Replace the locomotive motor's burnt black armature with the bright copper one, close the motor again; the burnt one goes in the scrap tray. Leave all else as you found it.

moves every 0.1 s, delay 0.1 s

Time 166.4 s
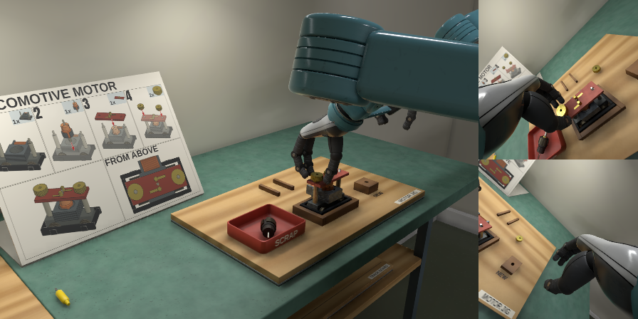C521 R589574506500600500431500573042t515518624i524576626m507575625e669512524 L540589463500600500569500427032t516477624i524430625m506429625e527520380

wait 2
R498501500
R492502499 L500498500t499500500m501500500
R483505499 L500494500t499504500i500496500m501496500
R471509498 L498485499i500495500
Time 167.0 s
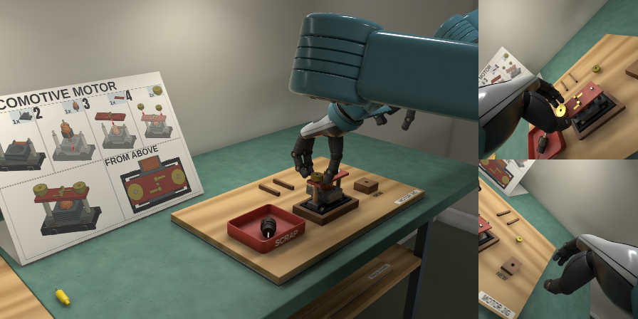C521 R587575506500600500431500573042t515518624i524576626m507575625e665512524 L540588463499600500568500427032t515477624i524429625m506429625e527520380

R461513497 L495479495t500504500m500496500e499486491
R455514496 L487478486e496486480
R453515496 L478481477e493489468
R453519497 L469487468e492493458
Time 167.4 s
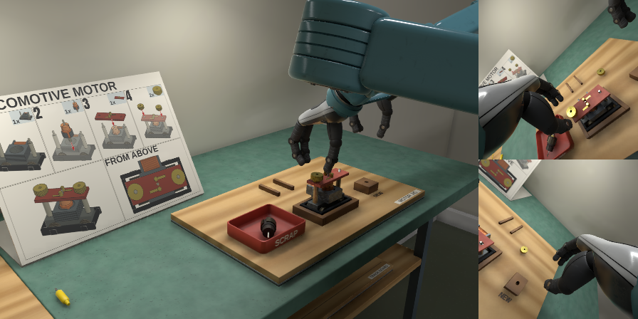C521 R572579505501600500431501573042t515518624i524576626m507575625e652513521 L537581460499600500568500427041t515481624i524425625m507425625e526515376

R457523499 L464492463e493498452
R465528500 L462494461500500499500e496500450
R473530501 L462494461
R482528502 L464494462
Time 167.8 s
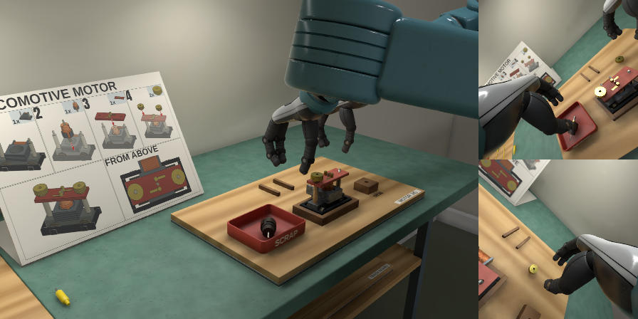C521 R554589504501600500431501573042t515518624i524576626m507575625e635519515 L522576445500600500568500427042t515482624i524425625m507425625e524514356

R490521502e491510495 L467495466
R496513501 L476496475
R499506500 L486498485
L493499494
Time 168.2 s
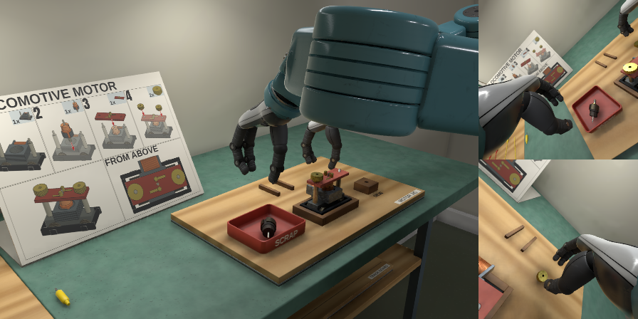C521 R549598504500600500431500573042t515518624i524576626m507575625e630525512 L509574430500600500568500427042t515482624i524425625m507425625e525516339

hold
L500500500
hold
hold
R501503499t500501500i500498500m500498500
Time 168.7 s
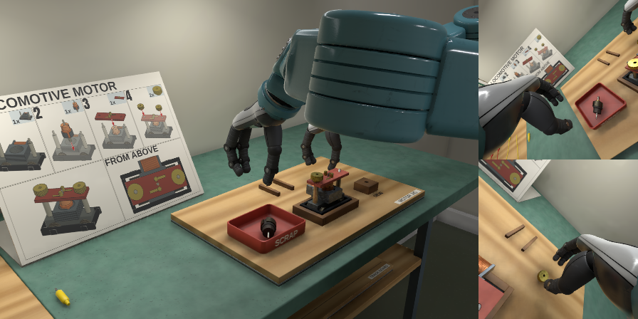C521 R549599504500600500431500573042t515518624i524576626m507575625e630525513 L507574429500600500568500427042t515482624i524425625m507425625e525516338

R501506497t501502500
R501510496t501509499i499495499m500496499
R501513496t500502500i500498500m500499500
R501514497t500508499i500495500m500496499
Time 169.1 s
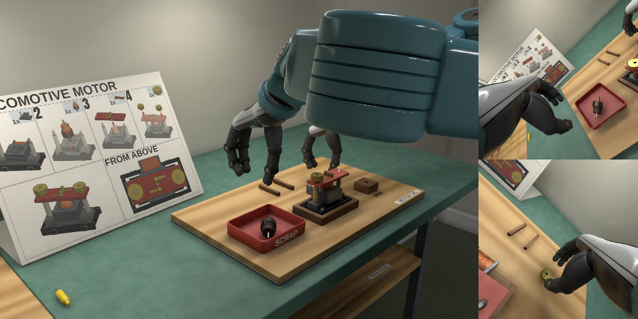C521 R549601503500600500431500573036t515521624i524573625m507572625e629526512 L507574429500600500568500427042t515482624i524425625m507425625e525516338

R501513499t500498500i500501500m500501500
R500509500
R500506500t500500501i500497500m500498501
R499504500t500504500i500494500m500493500
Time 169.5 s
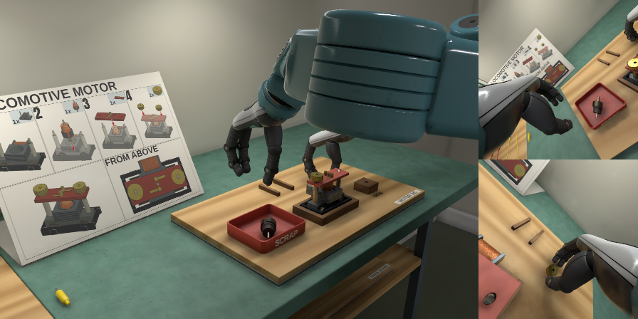C521 R550607502500600500431500573034t515523624i524572625m507572625e629530512 L507574429500600500568500427042t515482624i524425625m507425625e525516338

Rt500501500i500496500m500499500
Rt500506499i500498500m500497499
R500500500t500501500i500499500m500498500
Rt500503500i500496500m500495500
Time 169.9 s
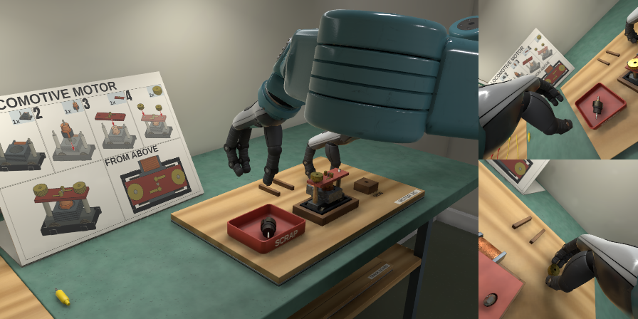C521 R549608502500600500431500573026t515526624i524567625m507568625e628531512 L507574429500600500568500427042t515482624i524425625m507425625e525516338

Rt500503500i500496500m500496500
Rm500497500
Rm500499500
Rt500509497i499496498m499496498
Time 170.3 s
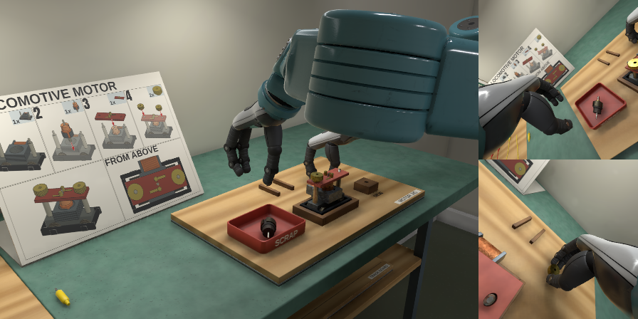C521 R549608502500600500431500573020t516528624i524564626m507564625e628531512 L507574429500600500568500427042t515482624i524425625m507425625e525516338

Rt501517495i499492497m499492496
R500499500t501518494i499491497m499491496
R500495500
R500489500500499500500
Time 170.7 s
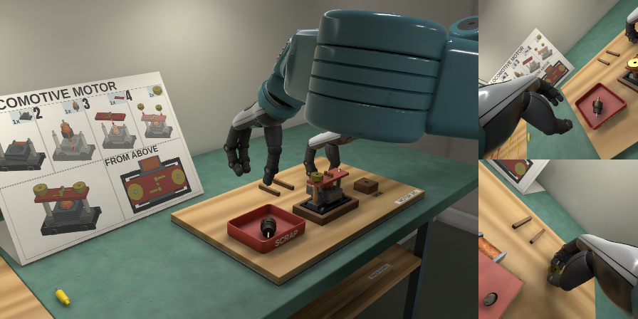C521 R549607502500600500431500573017t515531623i524563625m506562624e629530512 L507574429500600500568500427042t515482624i524425625m507425625e525516338

R500479498500493500500i498491497e506484504
R501469496500484500500e513477508
R501462494500471500500e522476512
R501461491499461500500e526476512
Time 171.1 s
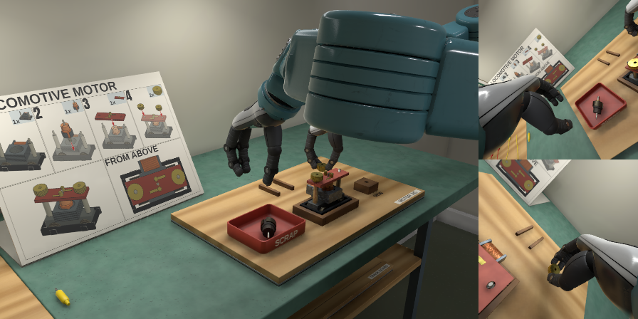C521 R550597501500600500420500560016t515531623i524563625m506562624e631524514 L507574429500600500568500427042t515482624i524425625m507425625e525516338

R502468487499457500500e522481509
R503476485500458500500e516483505
R502485483500459500500
R502491481500459500500
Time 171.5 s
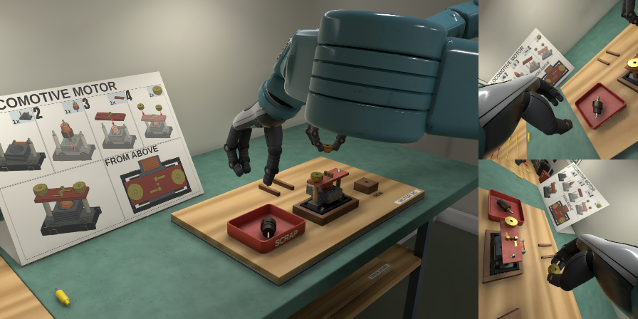C521 R551584495500600501400500502016t515531623i524563625m505562624e640516517 L507574429500600500568500427042t515482624i524425625m507425625e525516338

R502496478499458500500e498527503
R503497476499455500500e492537500
R504497475499451499500
R504497474500450500500
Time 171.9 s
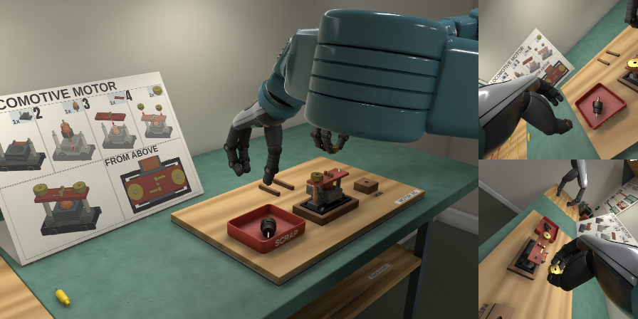C521 R552582486500600500419500441016t515531623i524563625m505562624e640524518 L507574429500600500568500427042t515482624i524425625m507425625e525516338

R503499475500454500500
R502503481500465500500
R502506488500477500500
R501506494500489500500
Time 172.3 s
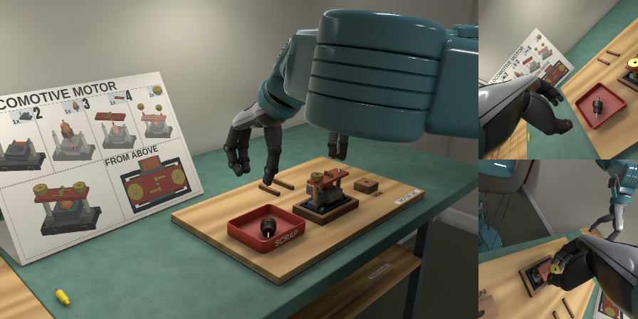C521 R553582476500600500466500406016t515531623i524563625m505562624e629532512 L507574429500600500569500427042t515482624i524425625m507425625e525516338

R500506498e497500498
hold
R500501501
hold
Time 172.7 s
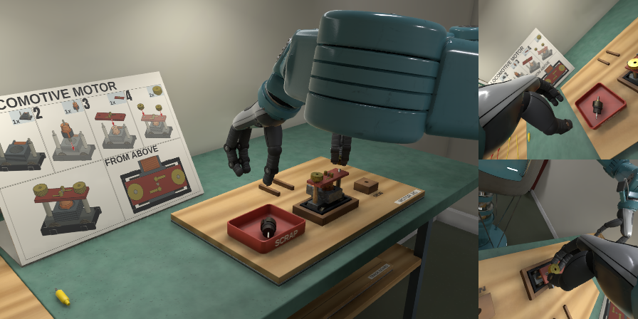C521 R553584476500600500472500404016t515531623i524563625m505562624e626533510 L507574429500600500568500427042t515482624i524425625m507425625e525516338

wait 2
R500502500
R500505501
R501507501
R501508500
